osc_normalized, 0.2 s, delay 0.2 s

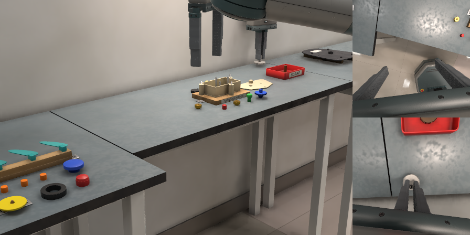R 679 -632 43, 0 0 -100, 57 82 0, 11. L 559 257 230, 0 0 -100, 0 -100 0, 128. Camera 91 1384 491, 42 -85 -33, -90 -44 -1

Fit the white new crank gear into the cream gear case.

[-0.001, 0.276, 0.064, 0.013, 0.006, -0.169, 1.00, 0.000, 0.000, 0.000, 0.000, 0.000, 0.000, -1.00]
